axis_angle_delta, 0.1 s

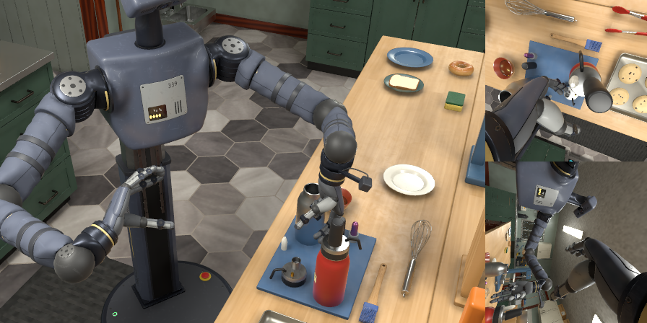R 510 -168 349, 12 98 -14, -83 18 52, 96, tips 15 -10 124, 21 101 126, 4 103 126, -13 104 122, -28 102 103. L 607 155 191, -1 -73 -69, 0 -69 73, 80, tips 15 1 124, 24 -94 126, 6 -94 125, -10 -40 66, -21 -40 59. Base. Camera 1365 -476 1106, -70 41 -59, 50 87 1

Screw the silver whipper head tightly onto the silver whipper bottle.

right position: 0.1 0.9 -2.3; rotation: 0.12 0.99 -0.11 22.8; thumb: 0.0 0.0 0.0; index: 0.0 0.2 -0.1; middle: 0.0 0.0 0.0
left position: 0.3 -1.5 -2.7; rotation: 0.76 0.50 0.42 16.8; gripper: 8.0; thumb: 0.0 0.0 0.0; middle: 0.1 0.0 0.0; ring: 0.0 -0.1 0.0; little: 0.0 0.0 0.0
base: 0.0 0.0 0.0
